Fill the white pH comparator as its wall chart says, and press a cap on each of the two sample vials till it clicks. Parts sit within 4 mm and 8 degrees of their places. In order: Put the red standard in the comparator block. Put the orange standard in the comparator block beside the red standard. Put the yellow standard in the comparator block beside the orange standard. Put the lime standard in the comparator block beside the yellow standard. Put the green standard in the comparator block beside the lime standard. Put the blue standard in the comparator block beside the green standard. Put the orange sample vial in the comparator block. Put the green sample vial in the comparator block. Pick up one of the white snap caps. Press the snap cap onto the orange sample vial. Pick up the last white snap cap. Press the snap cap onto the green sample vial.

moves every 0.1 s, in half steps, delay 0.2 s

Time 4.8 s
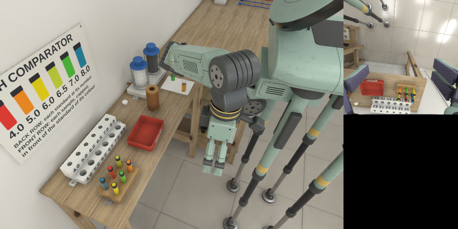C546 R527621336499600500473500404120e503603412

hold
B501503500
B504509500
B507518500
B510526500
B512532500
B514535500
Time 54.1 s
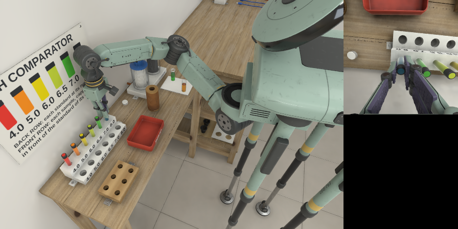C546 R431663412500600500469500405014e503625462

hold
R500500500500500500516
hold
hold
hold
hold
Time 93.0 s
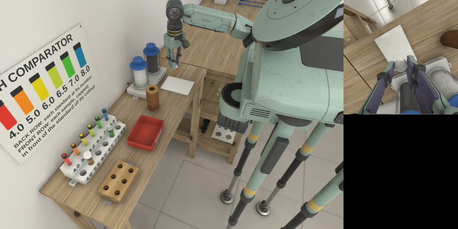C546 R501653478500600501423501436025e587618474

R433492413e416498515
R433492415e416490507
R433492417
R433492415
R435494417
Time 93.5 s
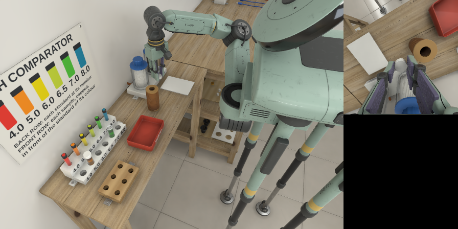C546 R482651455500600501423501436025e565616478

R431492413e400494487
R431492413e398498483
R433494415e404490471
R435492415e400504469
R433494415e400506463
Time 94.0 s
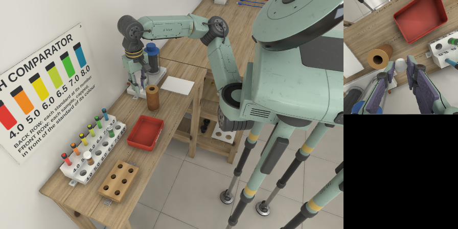C546 R464648432500600500423500436025e540612474

R433500417e410496453
R435508417e419492447
R437518419500500502500e417510451
R447532433e424532465
R462544454e446534477
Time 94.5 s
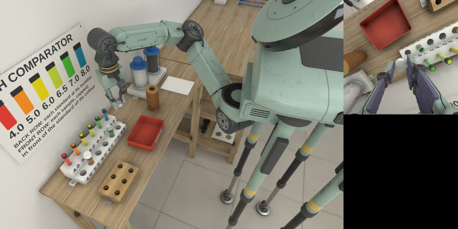C546 R446648408501600500423501436025e514611462

R478540476
R492532492
R498522500
R500518502
R500512502
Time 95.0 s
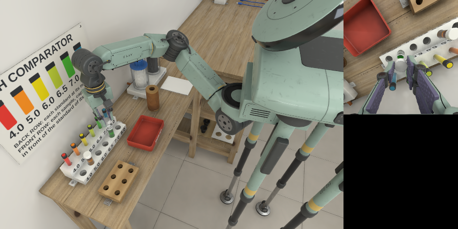C546 R437657397500600500423500436025e501617456

R500508500
hold
hold
hold
R502510502
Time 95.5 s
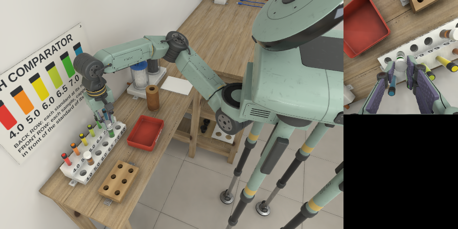C546 R437660397500600500423500436025e501619457

R504518502
R502522500
R500520500
R500516500
R500512500
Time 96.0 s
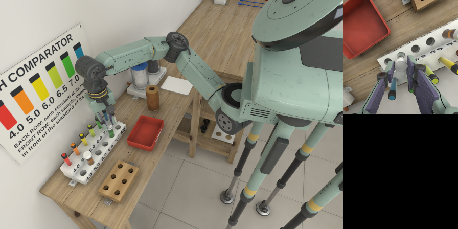C546 R437663397500600500423500436025e502620458

hold
hold
R500508500
R500516500
R500520500
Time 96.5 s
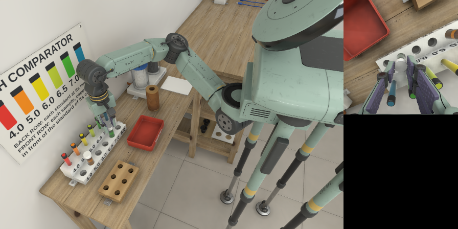C546 R437666397500600500423500436025e501621459

R500524500
R500524500
R500522502
R498508502
R498494500
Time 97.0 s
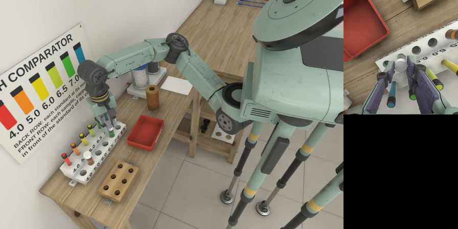C546 R437667397499600500423499436026e501622459

R500484500
R502476500
R500484500
hold
hold
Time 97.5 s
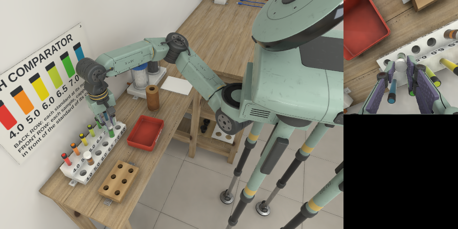C546 R437664397500600500423500436025e502620458

hold
R502508500
R500516500
R500516500
R500510500
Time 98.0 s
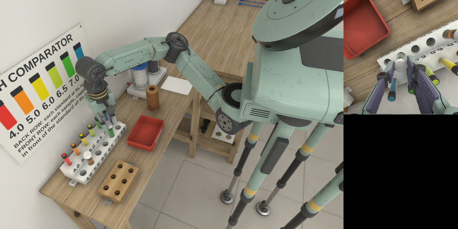C546 R437664397500600500423500436025e502620458

hold
hold
hold
R500500500500500500514
hold
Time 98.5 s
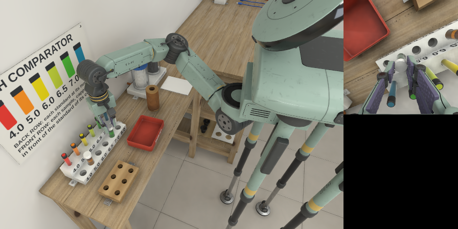C546 R437666397500600500423500436025e501622459

hold
hold
hold
hold
hold
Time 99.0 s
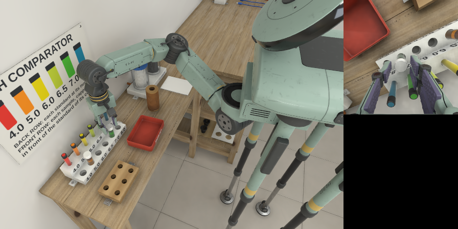C546 R437666397500600500423500436039e501622459

hold
R502486496
R506470490500498500500
R514456476500490500500
R522450462500482498540
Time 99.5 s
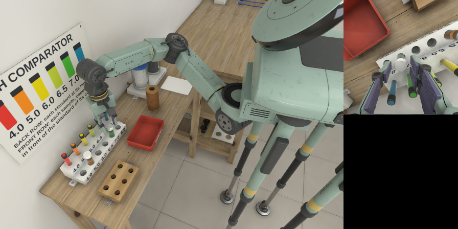C546 R438664397500600500423500436040e501621459

R526450456500474498540
R526452454500466500540
R526454454500464500540
R526456454500466500540
R526460456500468500540
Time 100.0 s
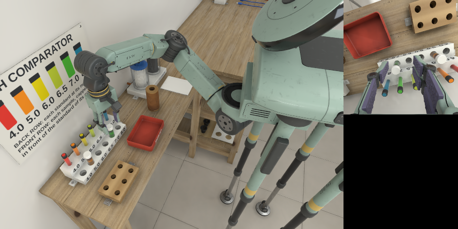C546 R444651386500600500440500420056e500616454

R524466460500472500540
R518478470500484498540
R512490478500496498534
R506498488500500500500
hold
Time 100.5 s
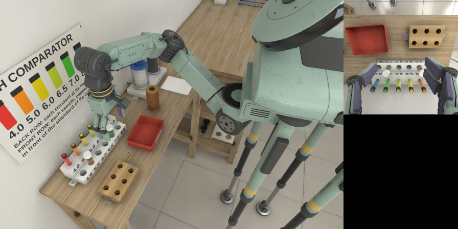C546 R450642376500600500460500408099e496612447

hold
hold
hold
hold
hold
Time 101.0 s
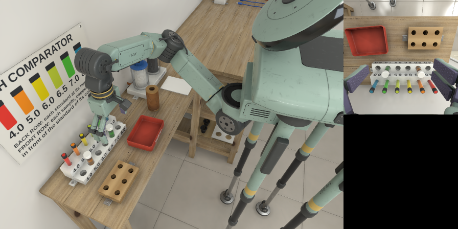C546 R451642375500600500460500408120e496612446

hold
hold
hold
hold
hold
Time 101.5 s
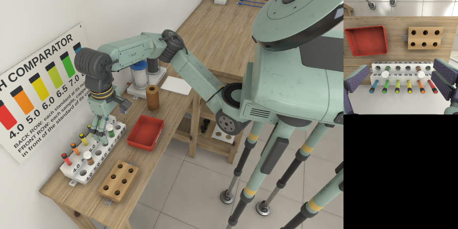C546 R451642375500600500460500408120e496612446

done
